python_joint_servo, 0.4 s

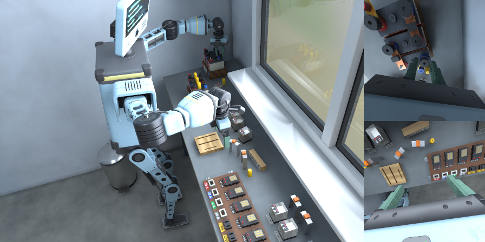R joints 0 109 8 119 107 -80 30, 332 -436 250, 0 1 -100, 0 -100 -1, 110. L joints 102 35 -105 44 -78 83 -113, 604 402 166, -1 0 -100, 85 -52 -1, 31. Torso joints 513. Base. Camera 96 -1275 1113, 7 76 -65, 96 -22 -15
right.servo_j([-0.002, 1.899, 0.145, 2.071, 1.859, -1.399, 0.523])
right.gripper.move(0.110)
left.servo_j([1.785, 0.603, -1.840, 0.768, -1.365, 1.456, -1.974])
left.gripper.move(0.031)
torso.move(0.513)
base.move(0.000, 0.000, 0.000)

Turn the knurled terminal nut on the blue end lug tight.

right.servo_j([0.000, 1.899, 0.145, 2.071, 1.859, -1.400, 0.523])
left.servo_j([1.783, 0.604, -1.850, 0.770, -1.354, 1.444, -1.149])
